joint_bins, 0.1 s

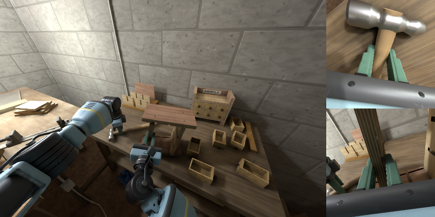R joints 46 -7 -54 101 -66 -71 -110, 545 25 949, 99 -15 0, -15 -98 -15, 18. L joints 101 10 -62 29 62 -88 -58, 690 216 833, 1 -1 -100, 96 27 0, 23. Torso joints 408. Base. Head -4 35. Camera 201 -6 1331, 82 -6 -57, -7 -100 0

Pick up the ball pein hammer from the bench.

128 128 128 128 128 128 128 0 130 131 129 138 127 123 131 0 128 128 128 128 128 128
